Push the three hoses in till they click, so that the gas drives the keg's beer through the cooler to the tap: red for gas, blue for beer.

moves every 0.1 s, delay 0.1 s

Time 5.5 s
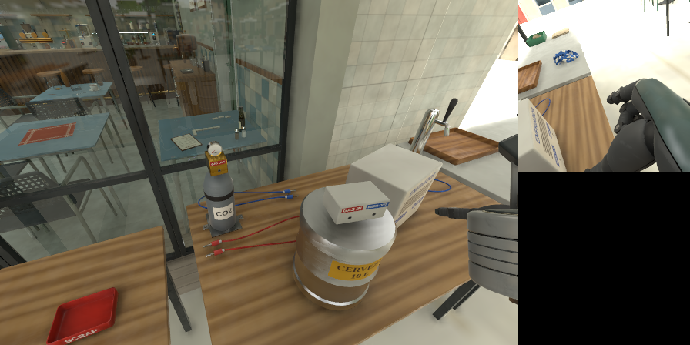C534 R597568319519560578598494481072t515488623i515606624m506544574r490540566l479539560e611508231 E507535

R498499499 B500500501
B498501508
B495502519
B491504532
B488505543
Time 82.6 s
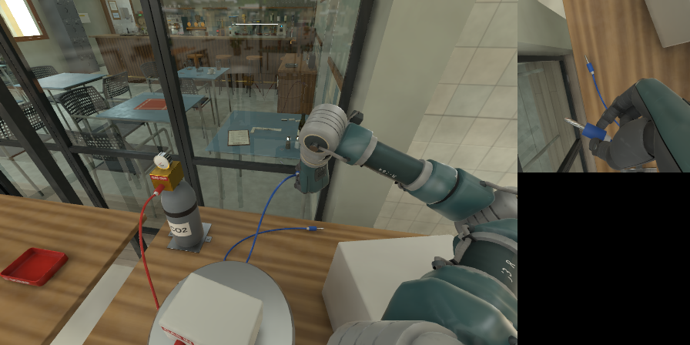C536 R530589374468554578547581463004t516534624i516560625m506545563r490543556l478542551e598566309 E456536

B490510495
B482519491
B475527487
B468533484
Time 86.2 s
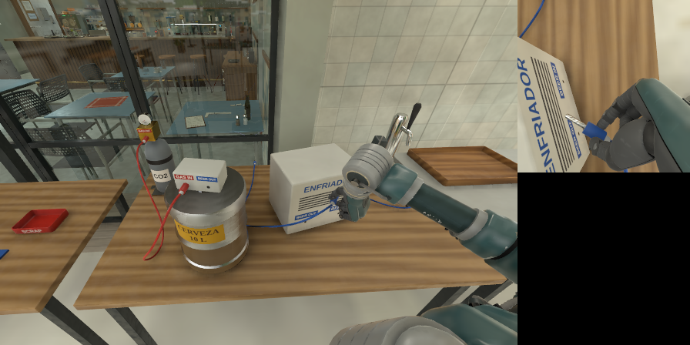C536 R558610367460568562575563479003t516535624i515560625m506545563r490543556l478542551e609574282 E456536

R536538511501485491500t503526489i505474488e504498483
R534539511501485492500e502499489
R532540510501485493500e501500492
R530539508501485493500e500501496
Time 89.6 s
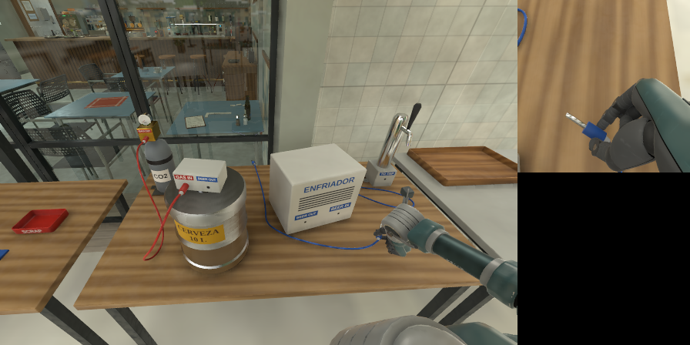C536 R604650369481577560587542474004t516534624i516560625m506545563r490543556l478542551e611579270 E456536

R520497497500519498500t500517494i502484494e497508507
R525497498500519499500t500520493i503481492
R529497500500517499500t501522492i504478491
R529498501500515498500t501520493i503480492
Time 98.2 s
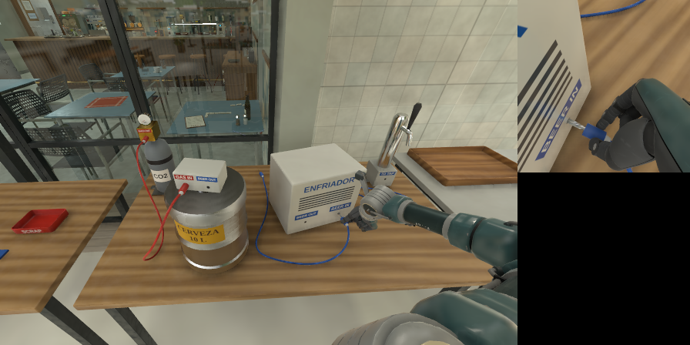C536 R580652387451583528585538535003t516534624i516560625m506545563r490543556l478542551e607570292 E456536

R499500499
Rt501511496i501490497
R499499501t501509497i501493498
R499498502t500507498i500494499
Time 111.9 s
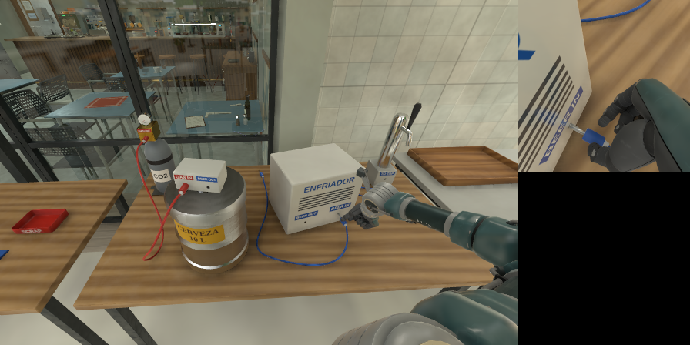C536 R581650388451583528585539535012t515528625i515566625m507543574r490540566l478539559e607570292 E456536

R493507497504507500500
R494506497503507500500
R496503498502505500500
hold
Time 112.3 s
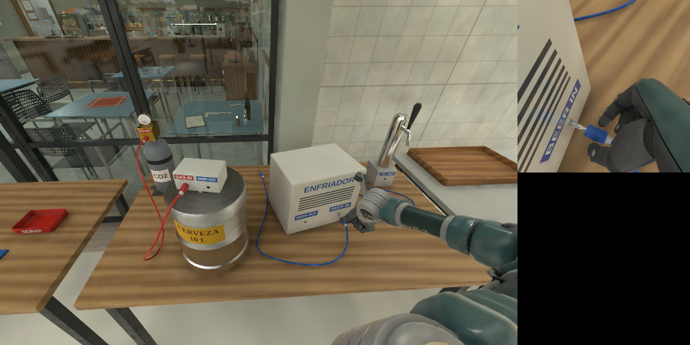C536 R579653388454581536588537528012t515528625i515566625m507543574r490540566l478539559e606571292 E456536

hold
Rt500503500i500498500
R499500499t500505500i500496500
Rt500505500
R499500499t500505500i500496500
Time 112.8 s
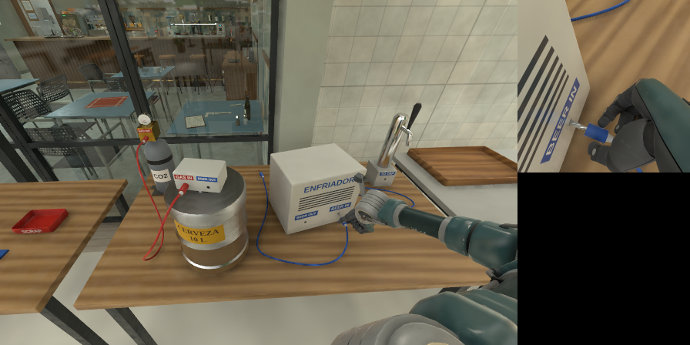C536 R579653388454581537589537527009t515530625i515564625m507543574r490540566l478539559e606571292 E456536

R499500499t500505500i500496500
Rt500501500i500499500
Rt501510496i502490496m500500499r500500499l501501499
Rt502521492i503480492m500500497r500500497l501501498
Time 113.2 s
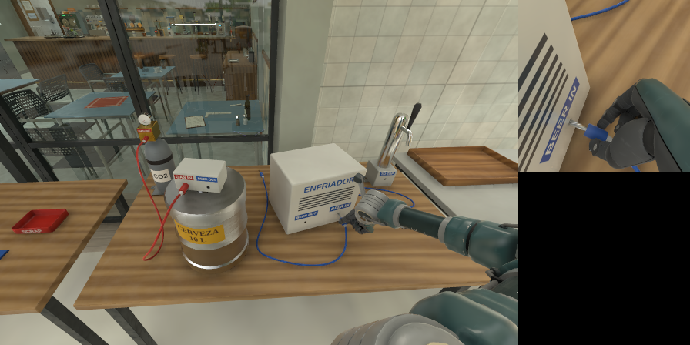C536 R579654388454581537589537527004t515533625i515562626m507543574r490540566l478539559e606571292 E456536

Rt503528488i505474488l501500497
Rt503526489m500500497r500500497l501500497
Rt503526489m500500497r500500497
Ri505475489m500500497r500500497l500500498
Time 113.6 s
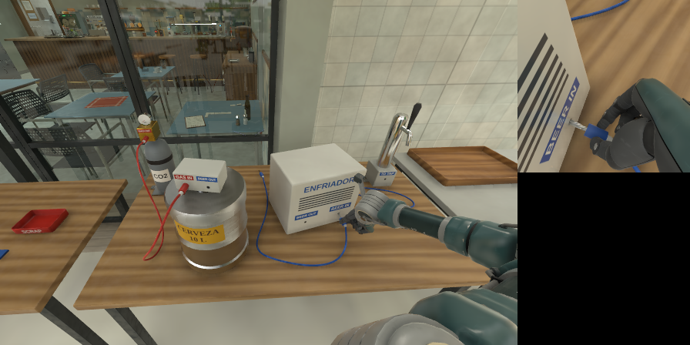C536 R579654388454581537589537527001t515536624i516560625m507543570r490540562l479539556e606571292 E456536

Rm500500497r500500497l500500498
hold
Rm500500497r500501497l500501498
hold
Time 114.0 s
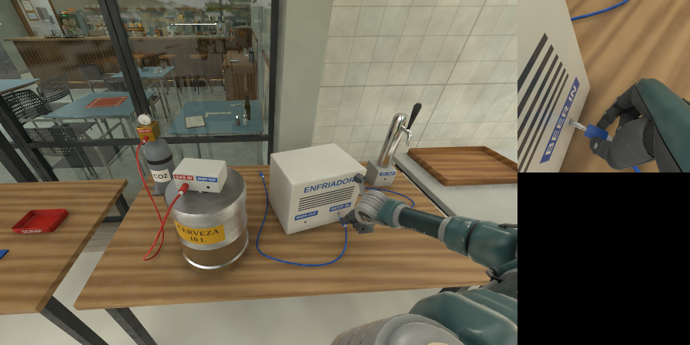C536 R579654388454581537589537527001t515535624i516560625m507544567r491540559l479539553e606571292 E456536

Rm500500497l500501498
Rm500501498r499501498l500501499
hold
R499499499
R500497499
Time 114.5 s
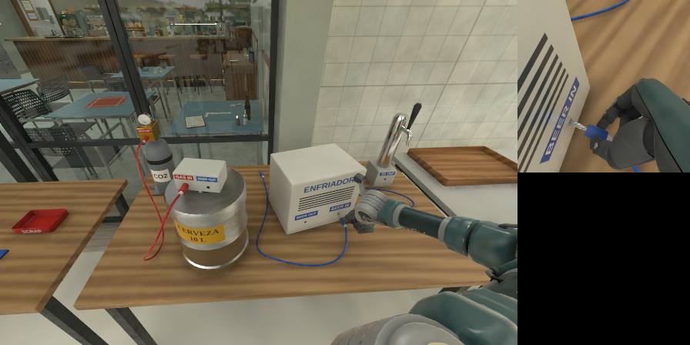C536 R579654388454581537589537527002t515535624i516560625m507544564r490542556l478541551e606571292 E456536

R501496500e500503499
R501495500
R501495501t502519493i503482493m499501499r500502499l500501499
Rt501511496i502489496
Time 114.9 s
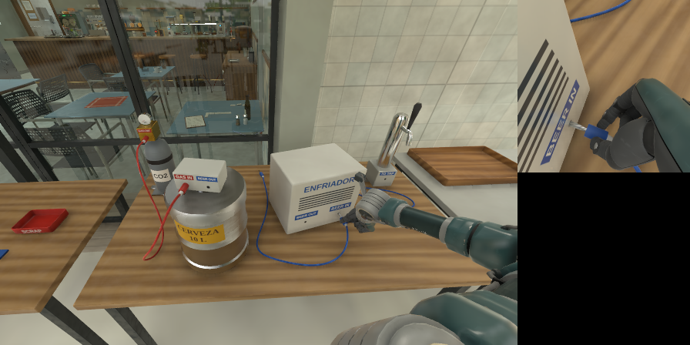C536 R580652388454581537589537527002t515536624i516560625m507545563r490542556l478541551e607572291 E456536

hold
hold
hold
R500497499
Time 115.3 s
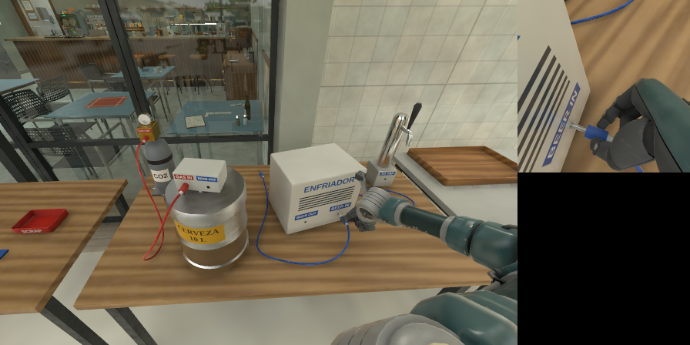C536 R580652388454581537589537527003t515535624i516560625m506546563r490544555l478542550e607571291 E456536

R500496498
hold
hold
hold
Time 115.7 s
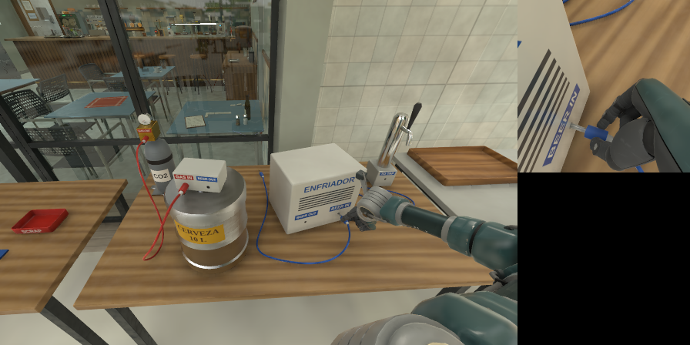C536 R580651388454581537589537527003t515535624i516560625m506546563r490544555l478542550e607571291 E456536

R499500501t502515495i502486495
R498500503t502516495i502485495
R496499505
R496499505
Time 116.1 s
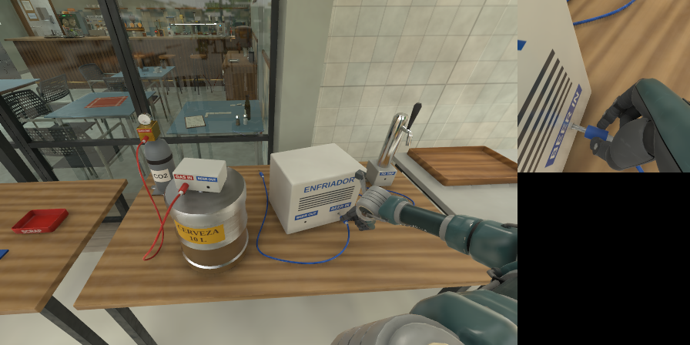C536 R579651389454581536589537527003t514536624i516561625m506546562r490544555l478542550e606571292 E456536

R495498506t503517494i503482494
R494497507t504521492i504479492
Rt505524490i505475489
Rt505527488i505472487
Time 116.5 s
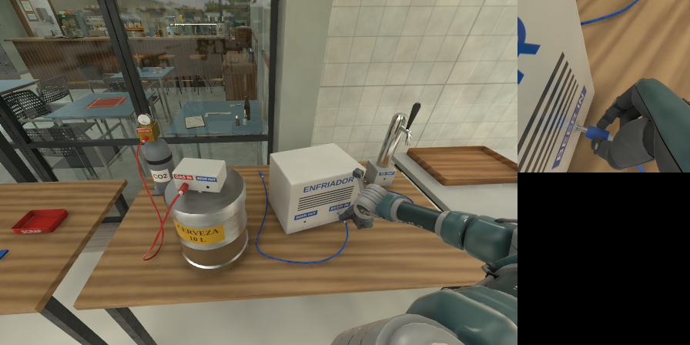C536 R579651391455581536589537527002t514536624i516560625m506545562r490544555l478542550e605571295 E456536

Rt506530485i506469484
Rt507533483i507466482
Rt505525489i505474488
R498499500t501509497i501491497
R500499499t500499500i500501500
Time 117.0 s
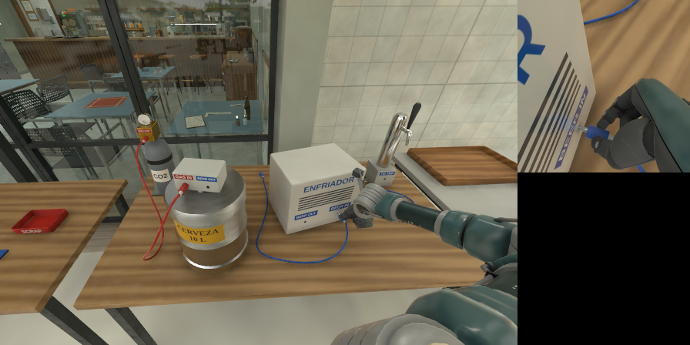C536 R578651391455581536589537527001t514537623i516560625m506545562r490544555l478542550e605571295 E456536

R500500499t500498500i500501500
R500500498t500497500i500501500
R501500493t500497500i500501500
R502500488i500502500
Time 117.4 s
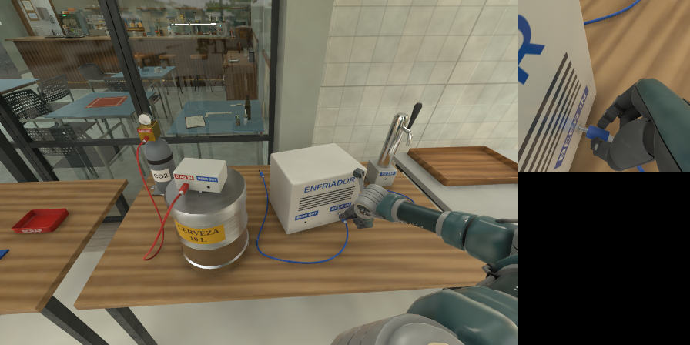C536 R579651390454581537589537527004t514535624i515563625m506545562r490544555l478542550e606571294 E456536

R502501486e504504488
R502500488t500498500m500500501r500499501l500499501
R501500493t501497501i500499500m500498504r500498504l500498504
Ri500499500m500498508r500496505l501498506
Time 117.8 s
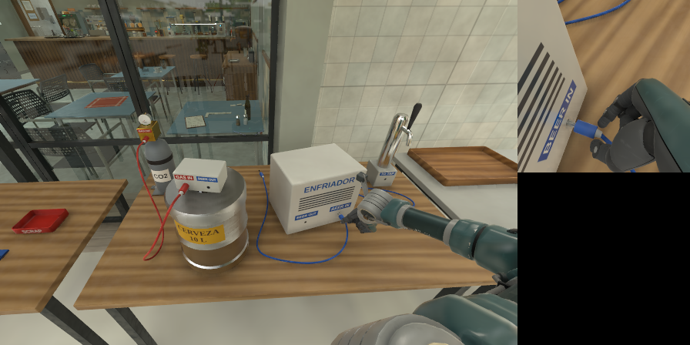C536 R580651386454581537589537527008t514532624i515565625m506545563r490543556l478542551e608572289 E456536

Rm500499504r500498506l501499504
Rm500500502
Rt500503500i500497500m500500506r500500505l501499504
R499500499t500506500i500495500r500500504
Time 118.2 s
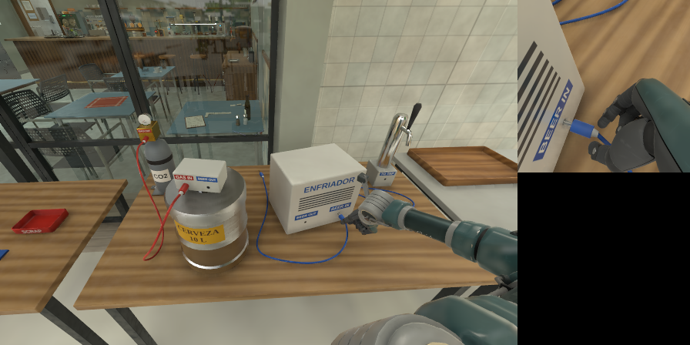C536 R580652385454581537589537527009t515530625i516564625m506543568r490540563l478540556e608572289 E456536

R499501499i500495500
Rt500505500i500494500l500500501
Rt500505500i501495500
Rt500505500i501494500
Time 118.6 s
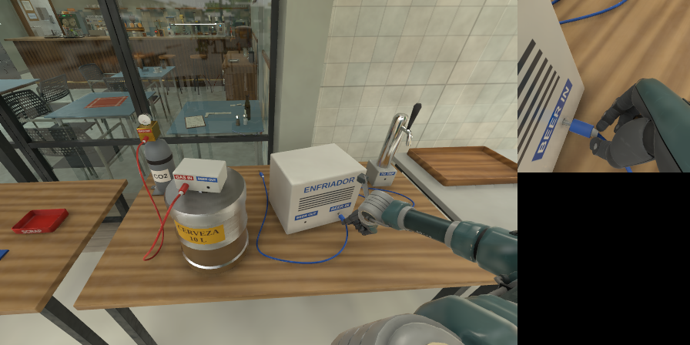C536 R580652385454581537589537527000t515536625i516558626m506543574r490540566l479539560e608572289 E456536

Rt500506500i500499500
R499499499t500507499
Ri500496499
Rt501510496i502487496m500500499r500500499l500500499
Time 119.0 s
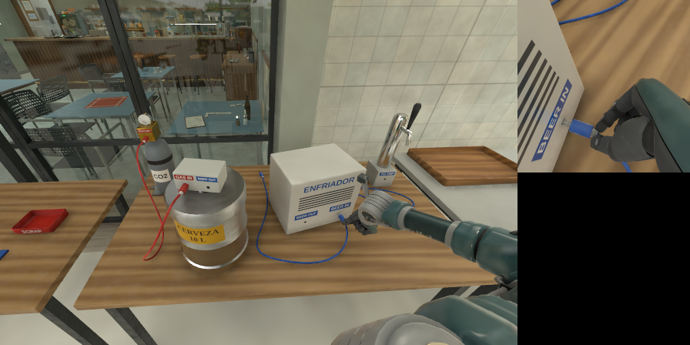C536 R580652385454581537589537527000t514539625i516559627m506543574r490540566l479539560e608572289 E456536

Rt501511496i502485496m500500497r500501498l500500498
R497499503t501510496i502488496r500500497
R494498507t501510497m500500498r500500498l500501498
R492497510m500500499
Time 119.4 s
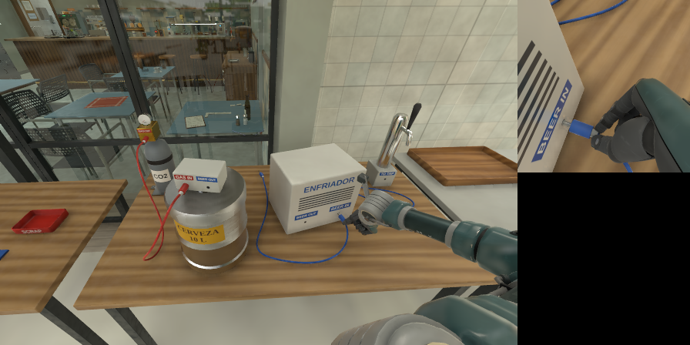C536 R580652386455581537589537527000t514539625i516556627m506543572r490541564l478539558e607572289 E456536

R490496513
R488496514
R487496515l501500500
R487496514
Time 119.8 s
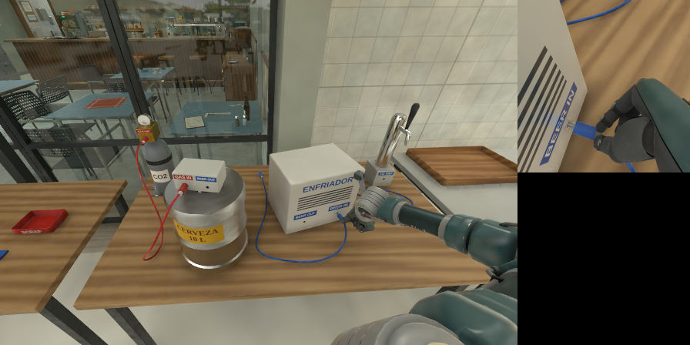C535 R579651389456582536589537526000t511540625i516558626m506543571r490540563l478540557e605571295 E456536

hold
hold
hold
R491497511
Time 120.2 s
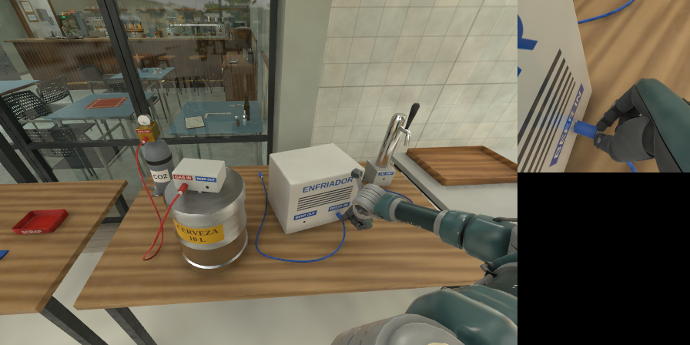C535 R578651390456582536589537526000t512542624i515559627m506543571r490540563l479540557e605571296 E456536

R491497514
R491497513e496502508
hold
hold
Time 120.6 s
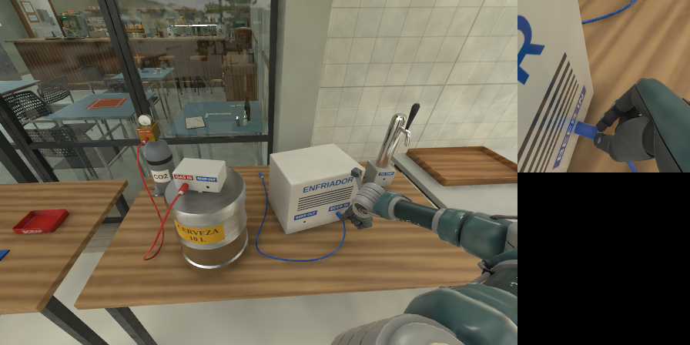C535 R578651392456582536589537525000t512542624i515559627m506543571r490540563l479540557e604571297 E456536

hold
R493498507
R496499503
R498499500
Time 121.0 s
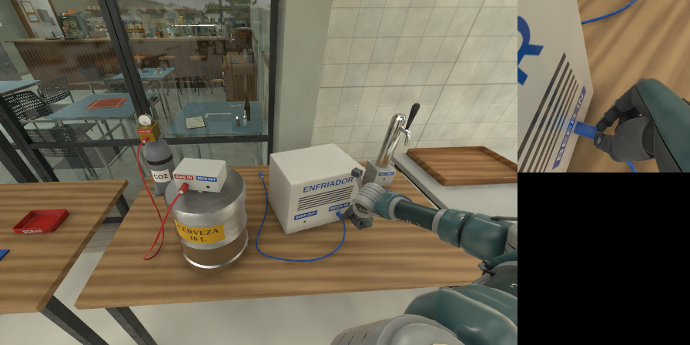C535 R579651391455582536589537526000t512542624i516558627m506543571r490540563l479540557e605571296 E456536

R500499497
hold
hold
R498499499
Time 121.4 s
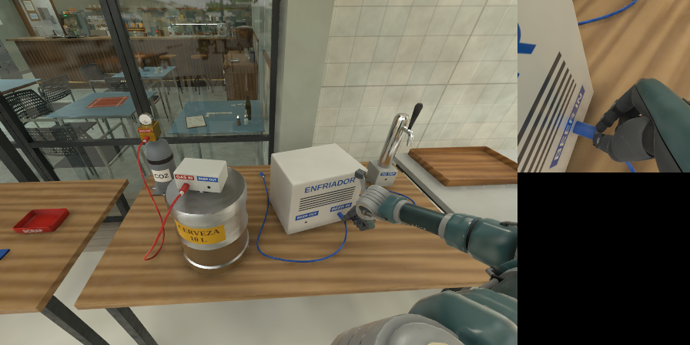C536 R580651389455581537589537527000t513541624i516558626m506543571r490540563l479540557e606571292 E456536

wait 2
Rt502503499i501493498
R498499500t501493500i500503499m500500502r500500502l500500502
Rt501487500i499509499l500499502
R499498500t500486500i499510499m500500502r500500502l500500502
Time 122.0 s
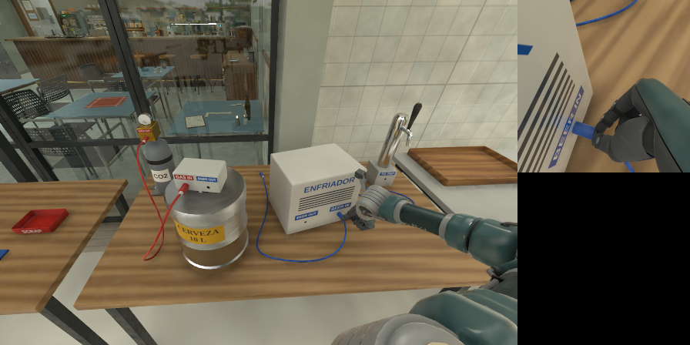C536 R580651389454581537589537527000t515540624i516557626m506543571r490540564l479540557e606571292 E456536

R503491498t500491500i499509500m500500502l500500501
R508484496i500504500m500500501r500500501l500500501e504502489
R512478491i500501500
R513476487
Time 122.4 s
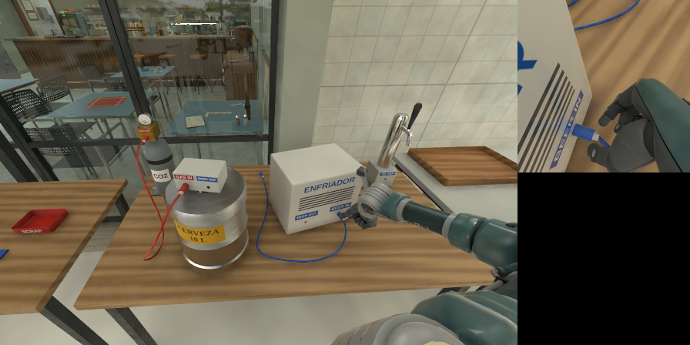C536 R582646388454581537589537527014t515527624i515567625m506543574r490540566l478539559e608571288 E456536

R511480485
R508486488
R504493494
R501497498
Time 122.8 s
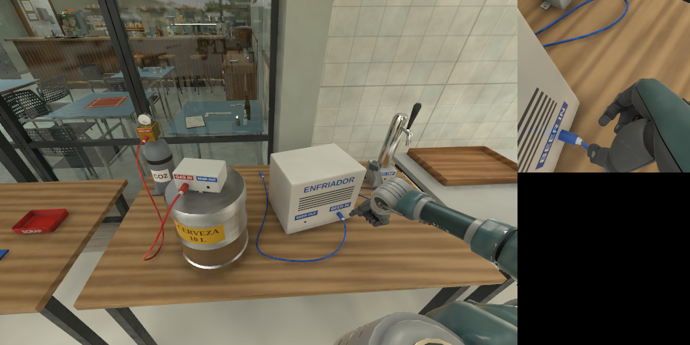C536 R586639384454581537589537528014t515527624i515567625m506543574r490540566l478539560e610570282 E456536

hold
hold
R499490500e500502499
R498478501501499499500e500501499
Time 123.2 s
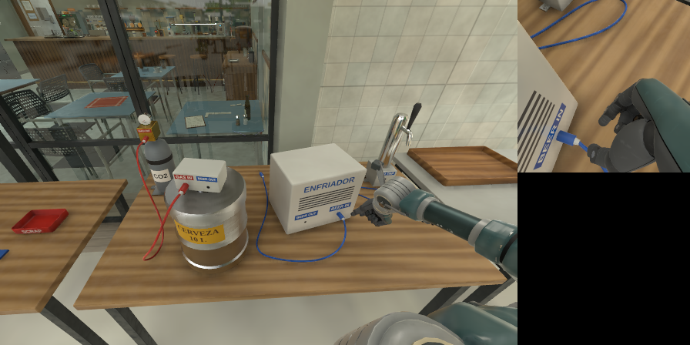C536 R586639384454581537589537528014t515527624i515567625m506543574r490540566l478539560e610570281 E456536

R498465504502498498500e501496498
R498458505503498497500e501492500
R498452507503498497500e500494503
R497450508503498497500e500494503
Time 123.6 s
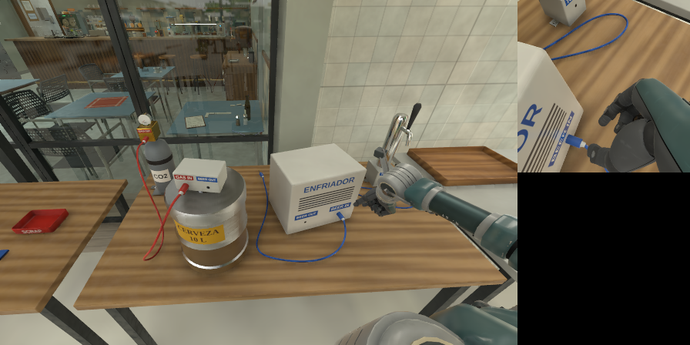C536 R586624386456581538589534531014t515527624i515567625m506543574r490540566l478539560e611568280 E456536

R497449509504498496500e499495506
R497450508504498496500e499495506
R497455507504498497500e498497508
R498461506503498498500e498496508
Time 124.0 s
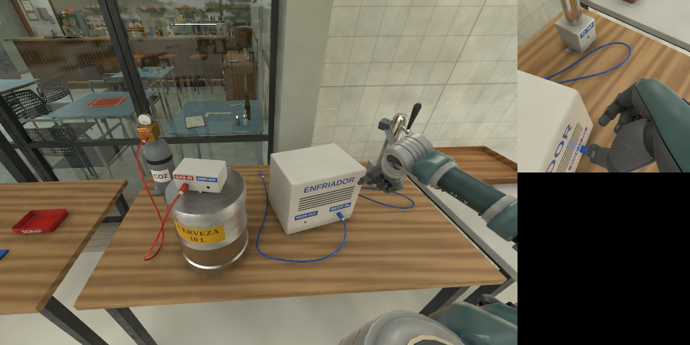C536 R586603389459581541590528535014t515527624i515567625m506543574r490540566l478539560e610566282 E456536

R498468506503498498500e498498508
R498475504502498498500
R499486502
hold
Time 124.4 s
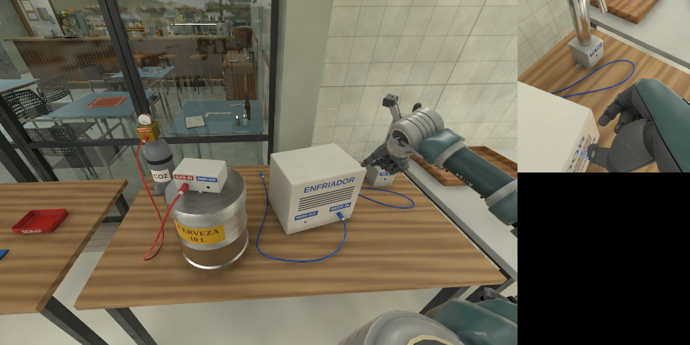C536 R585591392460581542589524538014t515527624i515567625m506543574r490540566l478539560e610565284 E456536

hold
hold
B503500502
B511499507
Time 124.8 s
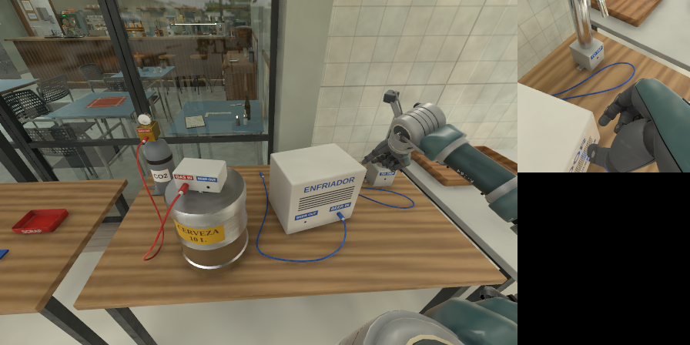C536 R585590392460581543589524538014t515527624i515567625m506543574r490540566l478539560e610565285 E456536

B523499514
R496500502 B535498521
B545498527
B552498532
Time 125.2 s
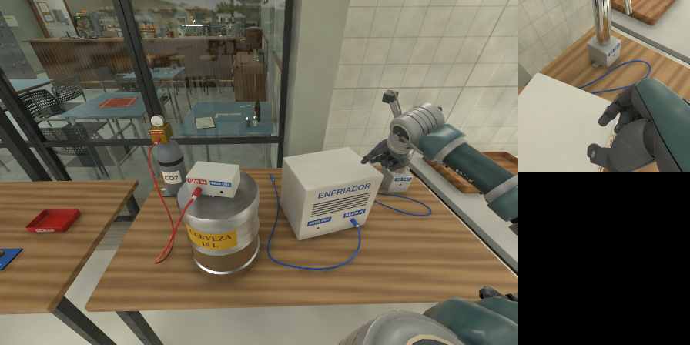C536 R584590393460581543589524539014t515527624i515567625m506543574r490540566l478539560e609565286 E456536

B557499535
B559499536
B558498535
B553498533
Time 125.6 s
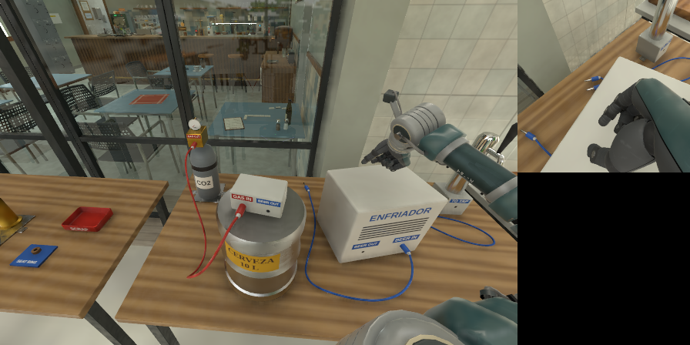C536 R585590392460581543589524538014t515527624i515567625m506543574r490540566l478539560e613565281 E456536

B547498529
B539499524
B529499518
B517500511
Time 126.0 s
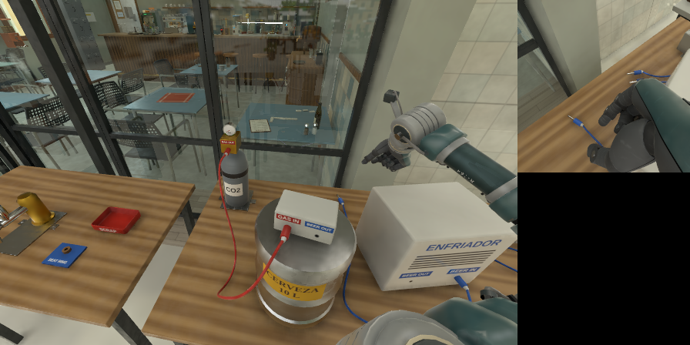C536 R585590391460581542589524538014t515527624i515567625m506543574r490540566l478539560e611565283 E456536

B506500504
hold
hold
hold
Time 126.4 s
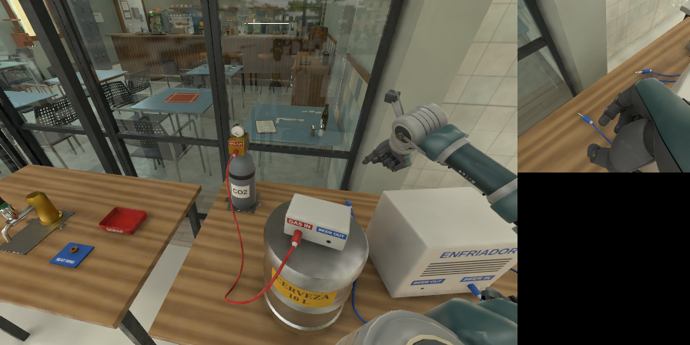C536 R586590391460581543589524538014t515527624i515567625m506543574r490540566l478539560e610565284 E456536

hold
hold
hold
hold
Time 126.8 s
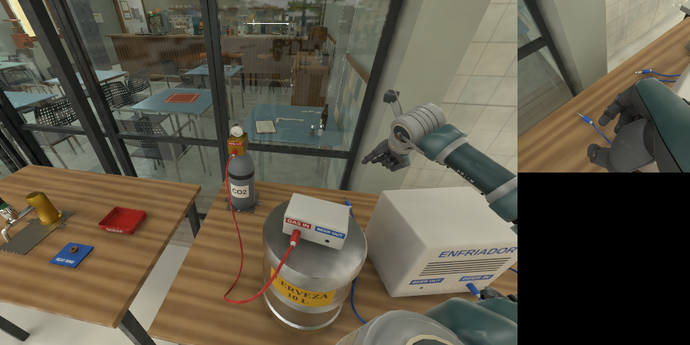C536 R585590392460581543589524538014t515527624i515567625m506543574r490540566l478539560e610565285 E456536

hold
R502507505500501501500
R504515513500502502500
R497522525499504502500
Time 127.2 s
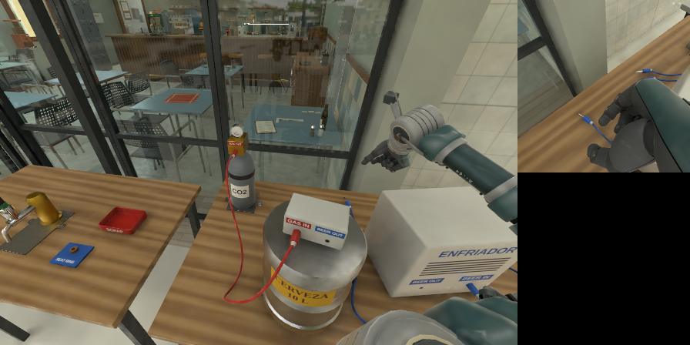C536 R586592394459581543589525538014t515527624i515567625m506543574r490540566l478539560e610565285 E456536

R489525533498506501500
R485531535498507497500
R487536531499508493500e481497538
R494543522500509491500
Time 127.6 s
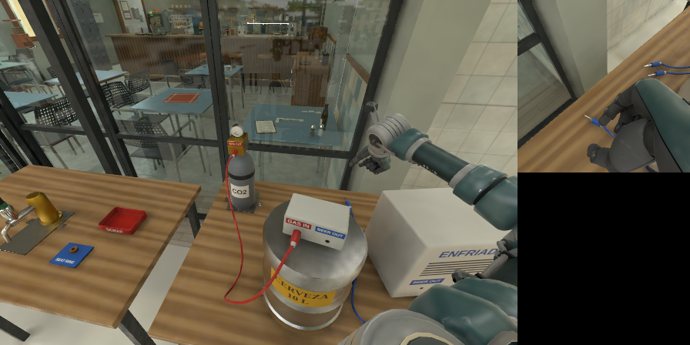C536 R582606408466583544593523528014t515527624i515567625m506543574r490540566l478539560e603562300 E456536

R502546513502510490500
R509548505503509490500
R512547500503508490500
R513544498503506492500
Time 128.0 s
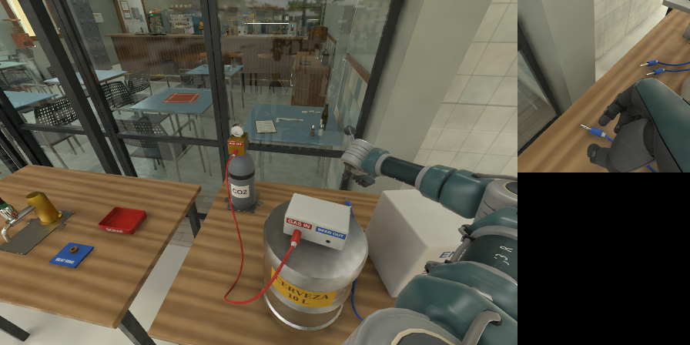C536 R585624412482585550598511517014t515527624i515567625m506543574r490540566l478539560e599561307 E456536

R511539497503505493500
R509534498502503495500
R506530499501502497500
R504525500501501498500
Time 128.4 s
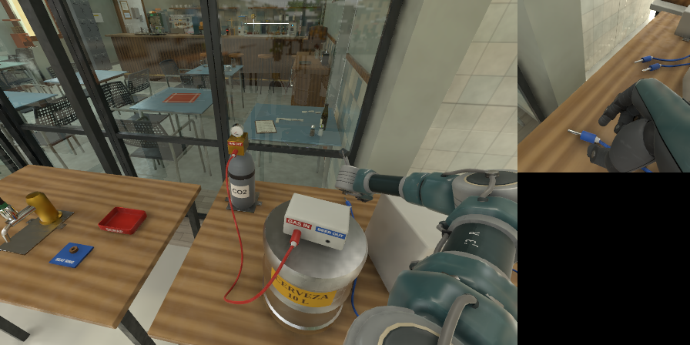C536 R590642412493584554599501511014t515527624i515567625m506543574r490540566l478539560e592560315 E456536

R502519500
R500510499
R499503499500501500500
R500499498
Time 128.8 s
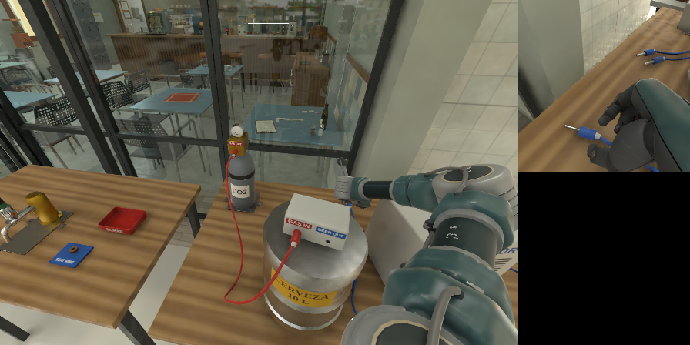C536 R591647413494584554599500511014t515527624i515567625m506543574r490540566l478539560e589561318 E456536

hold
R501500499
R503506502
R507514505
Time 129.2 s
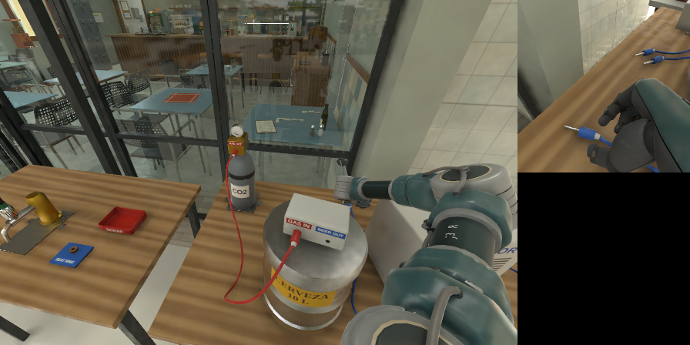C536 R591648413495584554599500510014t515527624i515567625m506543574r490540566l478539560e589561319 E456536

R510521507
R510524509
R507522507
R503517505
